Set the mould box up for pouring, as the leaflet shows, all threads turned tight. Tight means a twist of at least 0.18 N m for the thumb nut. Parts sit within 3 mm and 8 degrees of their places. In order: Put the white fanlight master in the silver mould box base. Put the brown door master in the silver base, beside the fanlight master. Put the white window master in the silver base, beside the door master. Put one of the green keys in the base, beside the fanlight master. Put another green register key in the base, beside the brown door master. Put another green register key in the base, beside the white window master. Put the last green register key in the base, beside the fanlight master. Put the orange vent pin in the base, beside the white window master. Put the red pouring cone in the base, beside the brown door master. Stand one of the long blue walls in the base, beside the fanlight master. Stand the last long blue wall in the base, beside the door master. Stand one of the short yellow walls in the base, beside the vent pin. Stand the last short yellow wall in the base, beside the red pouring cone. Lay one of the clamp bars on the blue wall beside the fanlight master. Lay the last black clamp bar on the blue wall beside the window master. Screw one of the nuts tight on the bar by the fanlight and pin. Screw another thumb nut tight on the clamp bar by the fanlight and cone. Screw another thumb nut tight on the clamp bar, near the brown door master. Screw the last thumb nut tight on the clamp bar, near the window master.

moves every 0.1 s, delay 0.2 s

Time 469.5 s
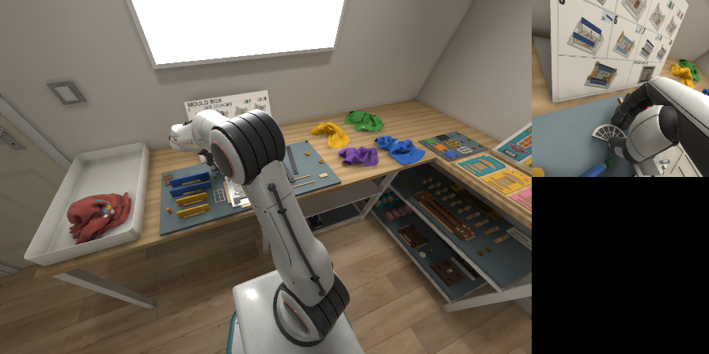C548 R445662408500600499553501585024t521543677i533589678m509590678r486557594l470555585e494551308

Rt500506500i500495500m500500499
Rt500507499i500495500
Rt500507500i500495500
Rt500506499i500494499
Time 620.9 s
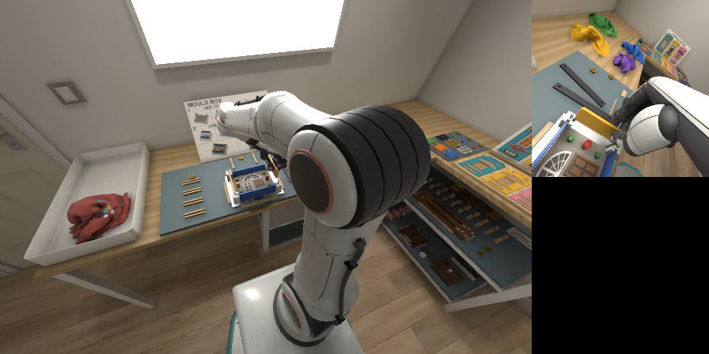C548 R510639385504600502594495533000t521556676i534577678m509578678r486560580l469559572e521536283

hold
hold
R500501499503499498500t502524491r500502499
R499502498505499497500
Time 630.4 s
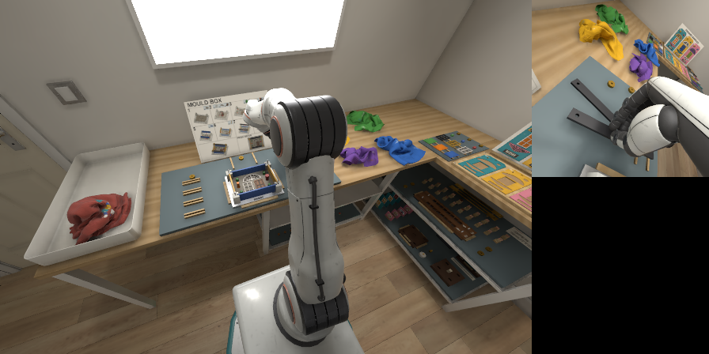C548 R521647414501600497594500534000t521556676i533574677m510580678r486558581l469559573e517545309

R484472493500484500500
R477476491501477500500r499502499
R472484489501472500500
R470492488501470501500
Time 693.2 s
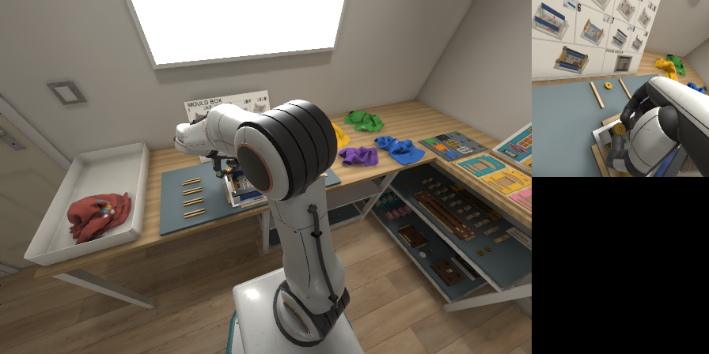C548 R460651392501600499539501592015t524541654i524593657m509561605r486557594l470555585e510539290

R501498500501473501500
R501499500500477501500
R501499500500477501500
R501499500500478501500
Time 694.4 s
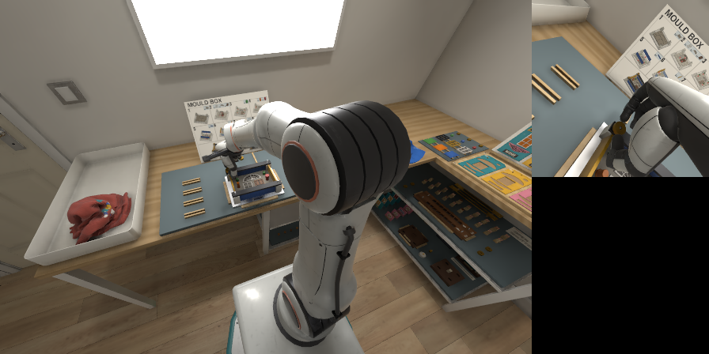C548 R460651392501600500444501583015t524541654i524593657m509562605r486557594l470555585e520537286

R500499501500482501500
R500499500500481501500
R500499500500480501500
R500498500500480501500
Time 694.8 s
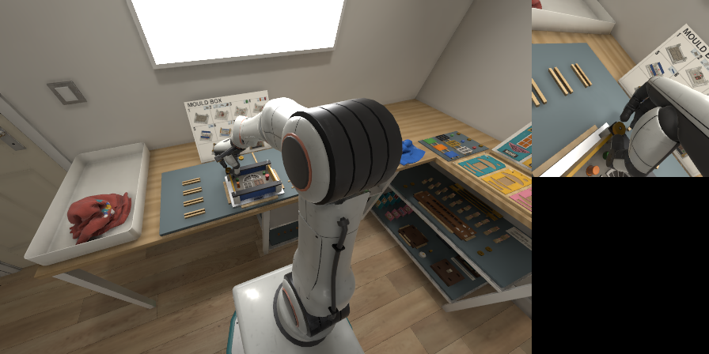C548 R460651392501600500426501567015t524541654i524593657m509562605r486557594l470555585e520537289

R501499500499480501500
R501499500499475501500
R500500500499466500500
R500500500499461500500t500501500i500498500
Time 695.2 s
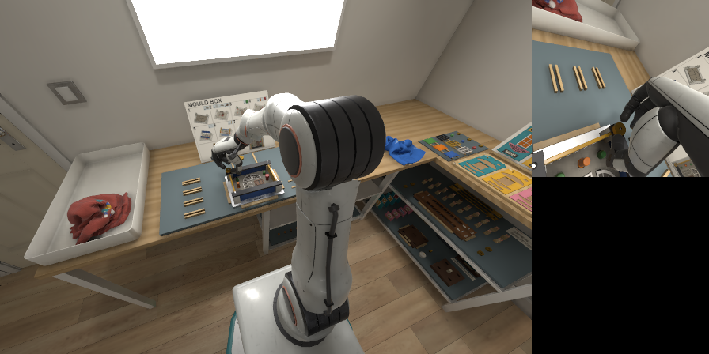C548 R459651392501600501408501539015t524541654i524593657m509562605r486557594l470555585e519539297

R500500500499456500500
R500500499499452500500i500499500
R500501499498449500500t500501500i500498499
R501501499498450499500t501504499i501496498m500500498r500500497l501501497
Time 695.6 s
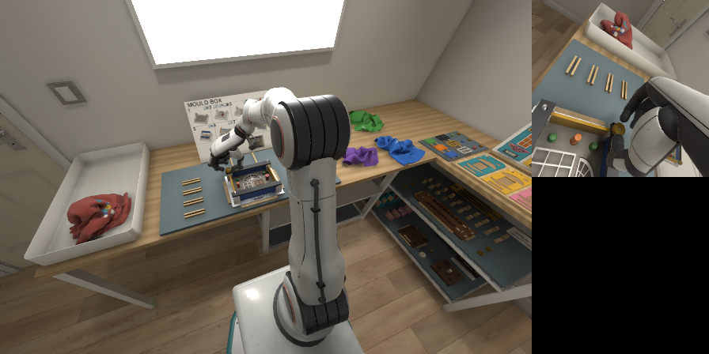C548 R458651392500600502403501474014t524541654i524592657m509562605r486557594l470555585e515547313

R501501499498457499500t500501500i500499500m500500501r499500500l501500500
R500500499498475499500t500502499i500497499m500500499r500500499l500500499
Rt500499501i500501501m500500502r500500502l500500501
Rl500500501
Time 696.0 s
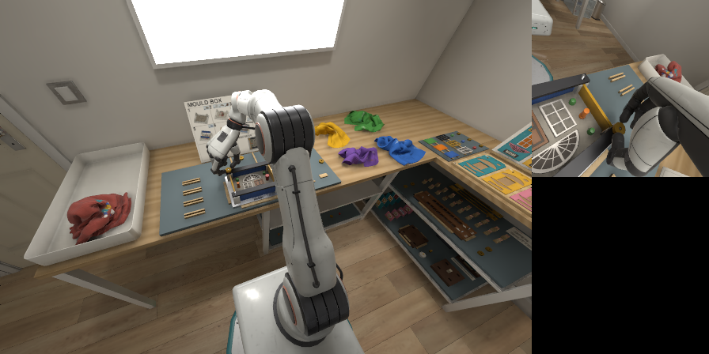C548 R458651392499600501435500424011t525544654i525590656m509562605r486557593l470555584e509558326

hold
Rt500503500i500496500
Rt500505500i500495500
Ri500495500
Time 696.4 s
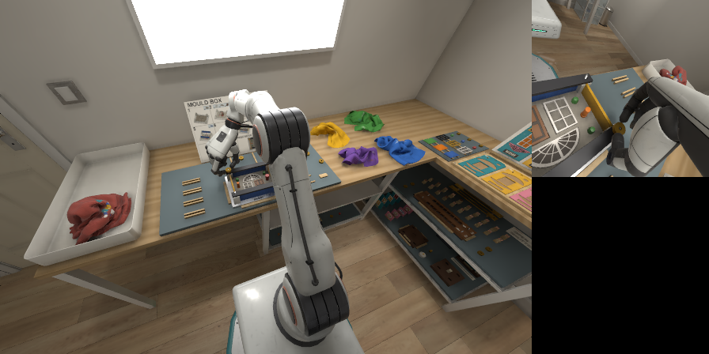C548 R458651392500600500435500424011t525544655i525590657m509561606r486557594l470555585e508559327

Rt500499500i500498500
Rt500503498i501496498m500500499r500500499l500500499
Rt501509496i502490495m500500496r500500496l501500496
Rt502515493i503486492m500499495
Rm500500495r500500496l501501496
R501499499500506500500t502515494i503485493m500500495r500500496l501501496
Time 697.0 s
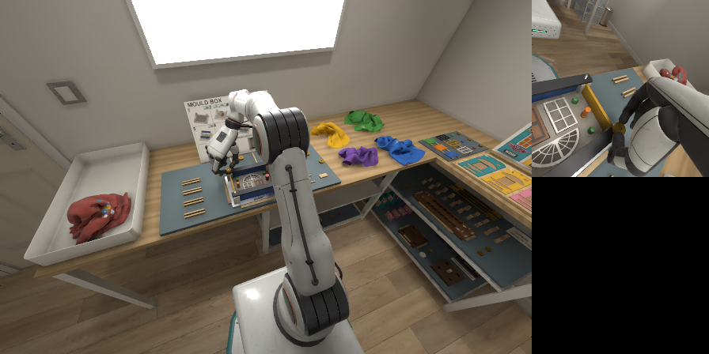C548 R458651392500600500435500424006t524547654i526586656m509561602r486557591l470556582e508559327

R502499499500524500500i502485493m500500495r500500496
R503499500500542499500m500500496r500501496l501501497
R503499500500549500500m500500496r500501496l500501497
R503499500501551501500m500500496r499501496l500501497
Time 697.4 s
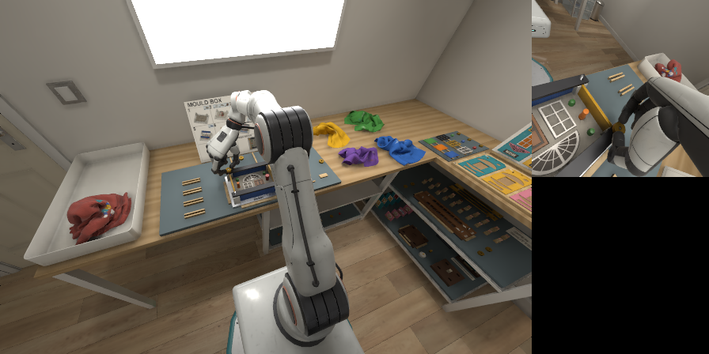C548 R458651392501600499419501441005t524547654i525586656m509561596r486557587l470557578e512553321

R503499499502549501500m500500496r499501496l500501497
R503499499502545500500
R503499499502542500500m500502498r500502498l500501498
R502499499502535500500
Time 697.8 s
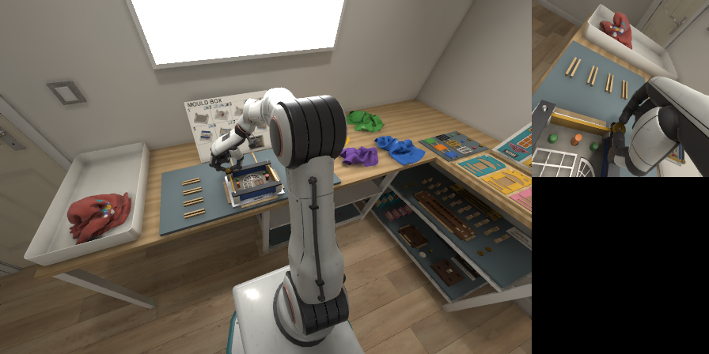C548 R459651392501600498402501519005t525547654i525586656m509561591r486558581l470558574e518542303

R502499499502527500500
R502499499502523500500m500501499r499502498
R502499499502522499500
R502499499501521499500
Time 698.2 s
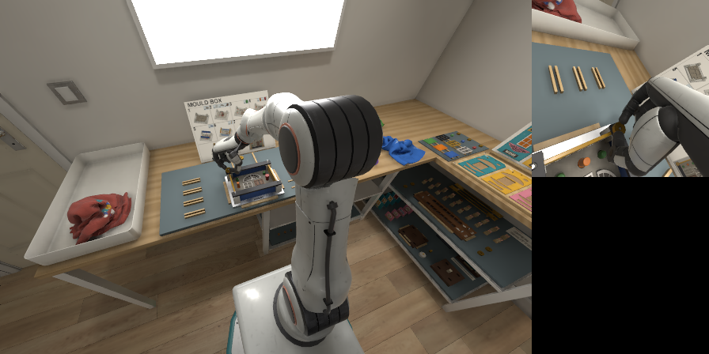C548 R459651392500600499417501557006t525547654i525586656m509563590r486560580l469559573e520538292

R502500499501519500500
R501500499501517500500
R501500499500515499500
R501500499500515499500
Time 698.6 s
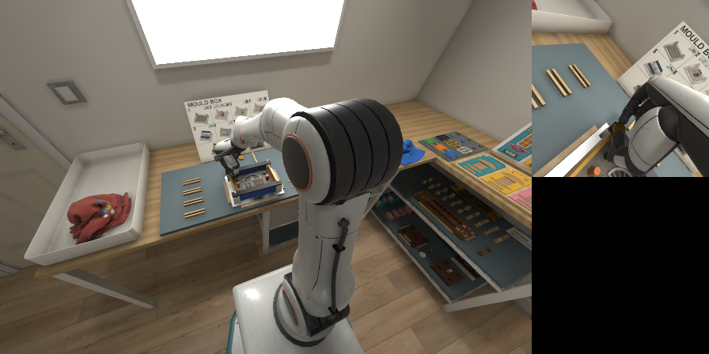C548 R460651392500600500438500579007t525547654i525586657m509564589r485561579l469559572e520537287

R502500499500515500500
R501500499500515500500
R501499499500515499500
R501499499501515499500
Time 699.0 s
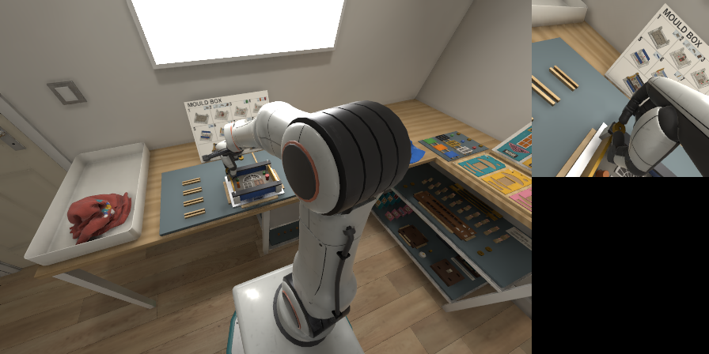C548 R459651392499600499457500590007t525547654i525586656m509564589r485561579l469559572e520536285

R502499499501517500500
R502499499500520500500
R501499499500520499500
R501499499500520499500
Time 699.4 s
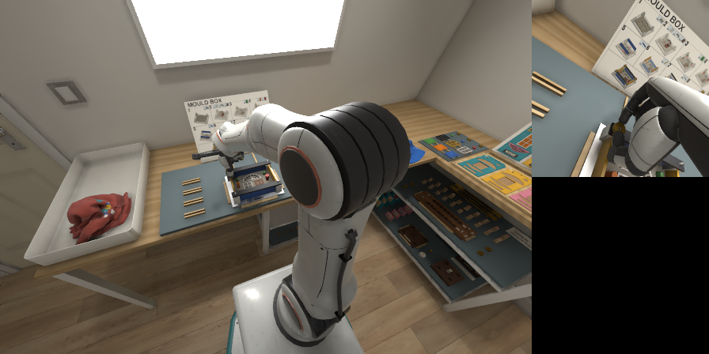C548 R459651392499600500480500598006t525547654i525586657m509564589r485561579l469559572e518536284

R501499499501520500500
R501499499501526500500
R501499499500536500500
R501500499499543499500
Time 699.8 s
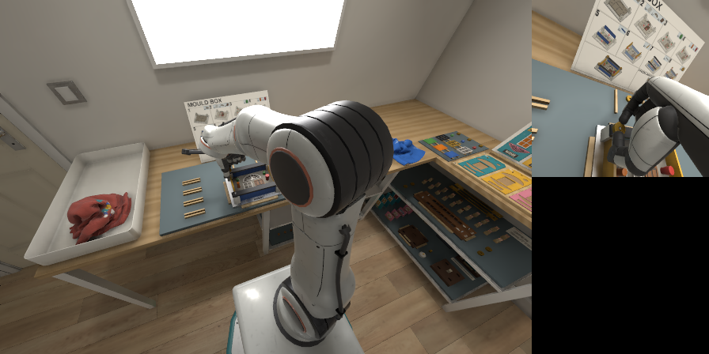C548 R459651391499600500518500598006t525547654i525586657m509564589r485561579l469559572e515537286

R501500499499541499500
R501500499500537499500
R501500499500533499500
R501500499499532500500
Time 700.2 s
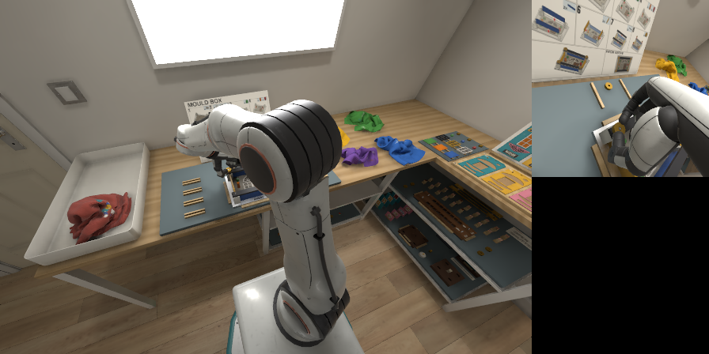C548 R460651391500600500565500576007t524546655i525585657m509564589r485561579l469559572e504542295

R501500499499532500500
R501500498499530500500
R501500498499519500500
hold
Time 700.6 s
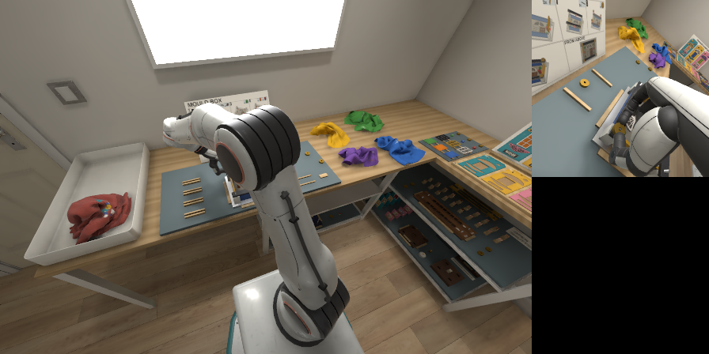C548 R459651391501600501593499537007t521546655i525585657m509564589r485561579l469559572e495549305

hold
R501501499499510501500
R501501499499520501500t506516492
R500501500499523500500
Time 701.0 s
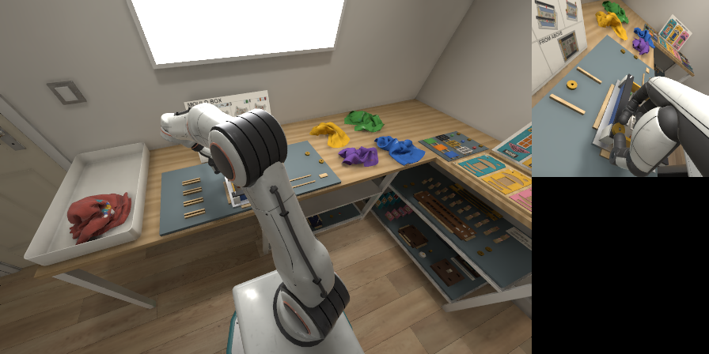C548 R459651391501600500597499525007t521546655i525585656m509564589r485561579l469559572e493551307

R500501500500522500500i502487494
R500501501500514500500
hold
Rt509516493i502488495
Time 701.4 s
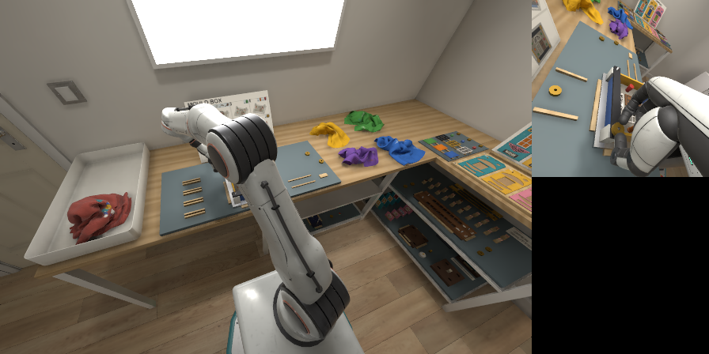C548 R459651391501600501600499493006t520546655i525584655m509564589r485561579l469559572e490556314

R501501501499500501500
hold
R501501501500502501500
R501501501500512501500
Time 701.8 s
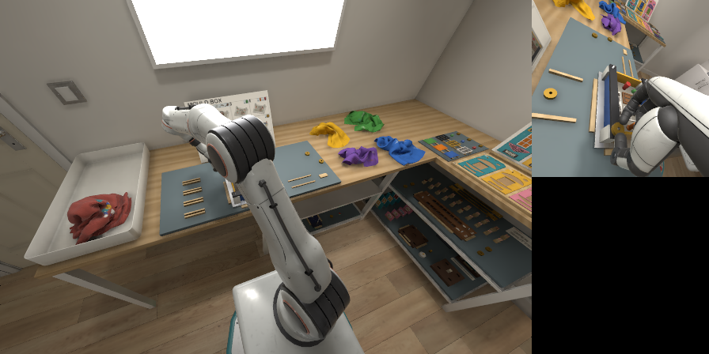C548 R459651391501600500600499492006t520546655i525584655m509564589r485561579l469559572e490557314

R501501501500522500500
R500501502499528500500t510517492
R500502501499527501500
R501502501499517501500
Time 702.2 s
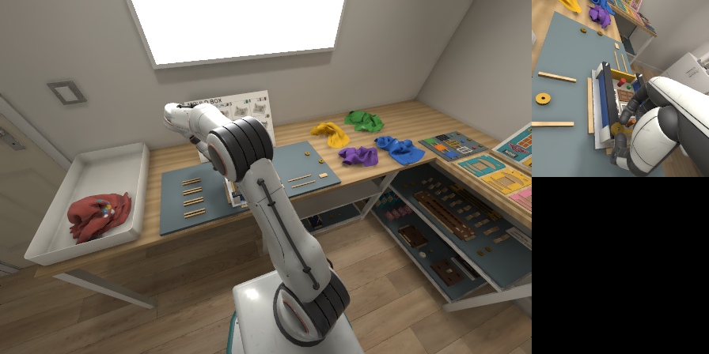C548 R459650391501600500594499466006t521547654i525585656m509564589r485561579l469559572e488562319

hold
hold
Rt507512495i502490496
Rt502504499i500497499
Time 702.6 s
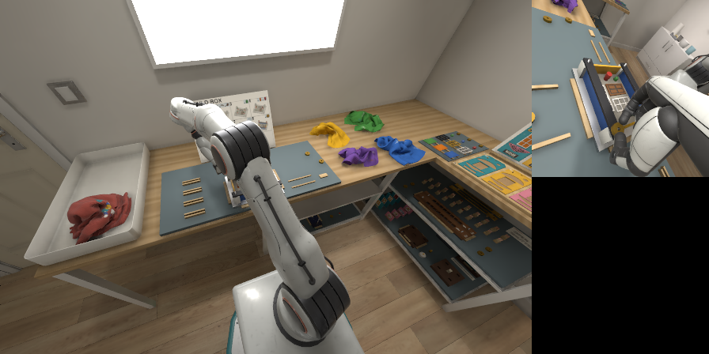C548 R459650391501600500588499453006t521547654i525585656m509564589r485561579l469559572e488564322

Rt500499500i500501500
hold
Rt501497500i500502500
Rt500497500i499503500
Rt501493501i499507500m500499502r500499502l500499502
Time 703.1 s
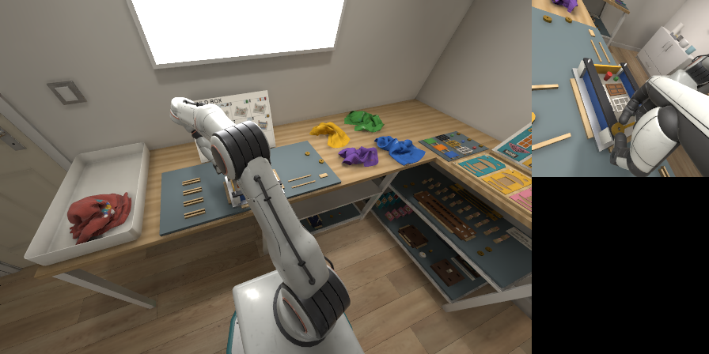C548 R459650391501600500588499452008t521546654i525586656m509564589r485561579l469559572e488564322

Rt502495500i499507500m500499508
Rt502497500i499504500m500497511r500497508l501497507
Rt502500500m500498510r500498506l501499505
Rm500500508r501496506l502497505
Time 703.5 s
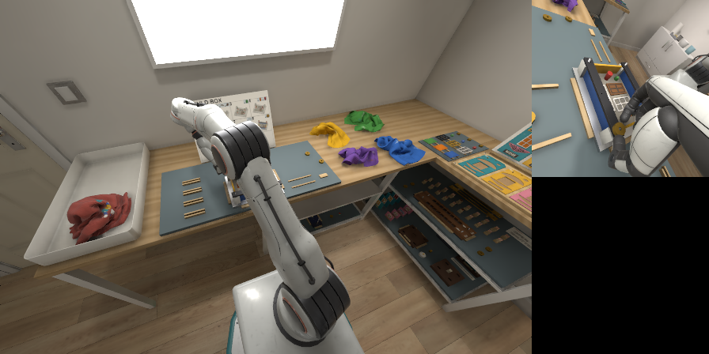C548 R459651391501600499588499452017t523540654i524594656m509562597r486559583l469557575e488564322

Rr500498505l501498504
Rm500501503l501498504
Rr500500503
Rr500501502l500501502
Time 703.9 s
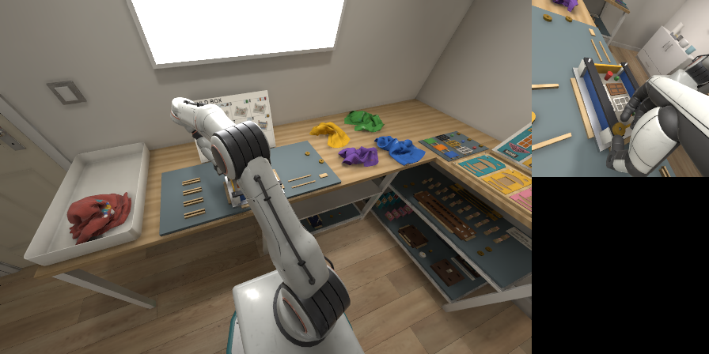C548 R459651391500600499588499452016t524540655i524594656m509562604r486556591l470554582e488564322

R502497499r500501502
R504486500500498500500r500501502l500501501
R508474503500495500500
R521472510500486500500
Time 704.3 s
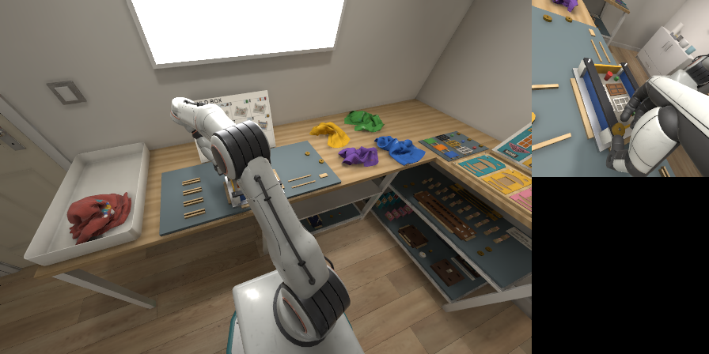C548 R460649391501600499588499453016t524540655i524594656m509562605r486557593l469555584e489564322

R535479516500475500500
R542489519500470500500
R543496520501468500500
R545499521501467499500
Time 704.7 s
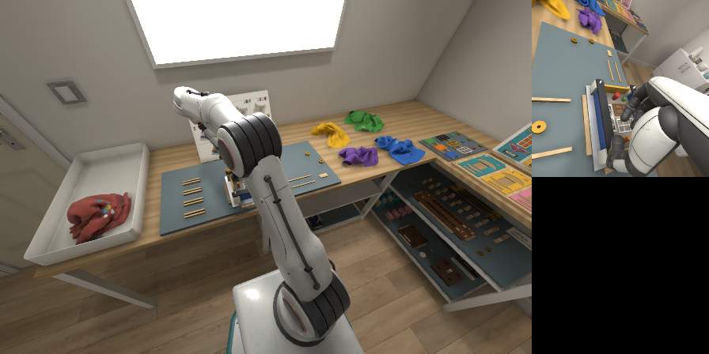C548 R472640397500600499599500483016t524540655i524594656m509562605r486557594l469555584e496555316

R544499520501468499500
R545499520501468499500
R544499520501468500500
R544498520501468500500
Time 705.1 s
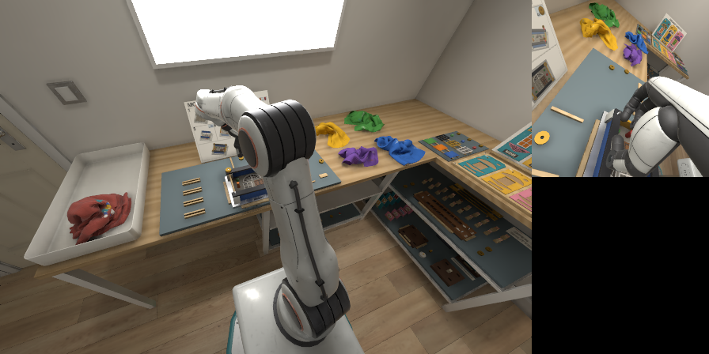C548 R490640407500600499595500532016t524540655i524594656m509562605r486557594l469555584e508545306

R544498520502468500500
R544499520502468500500
R544499519502468500500
R540499517502471500500
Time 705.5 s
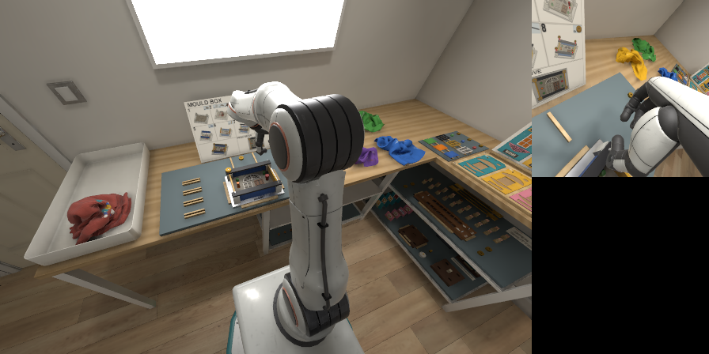C548 R509640416500600498569501573016t524540655i524594656m509562605r486557594l469555584e519540297

R536499516502474501500
R532499515502477501500
R529498513502481500500
R525499511502483500500
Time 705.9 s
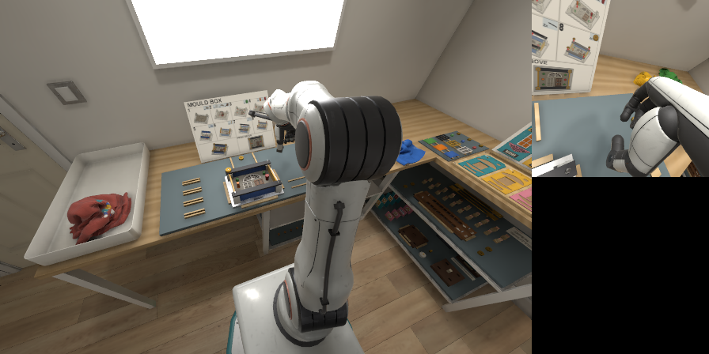C548 R524640423500600499534501594016t524540655i524594656m509562605r486557594l469555584e525539295

R523499511501484501500
R523499510501484501500
R523499510501484500500
R523500510501484500500
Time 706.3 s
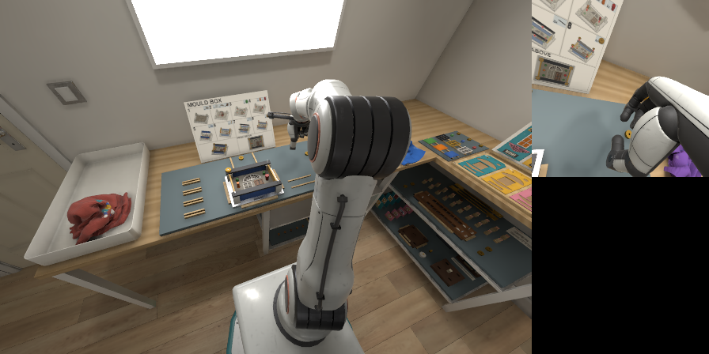C548 R534640428501600499510500599016t524540655i524594656m509562605r486557594l469555584e529540298

R522500510501485501500
R523500511501484501500
R526501512501481501500
R528503513501480501500
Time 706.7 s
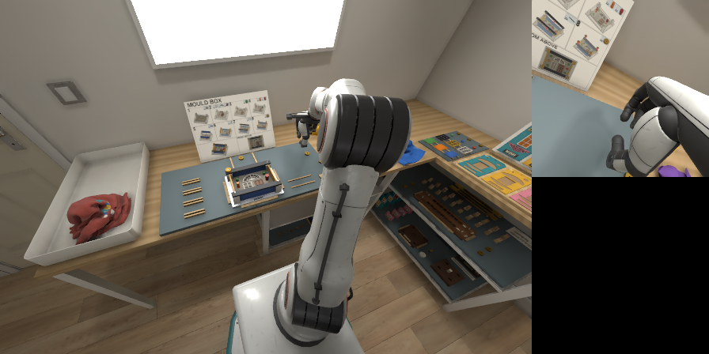C548 R545640434501600500482500598016t524540655i524594656m509562605r486557594l469555584e535543305

R526511512501481501500
R521528510500484501500
R515539506500489501500
R507537502500495500500
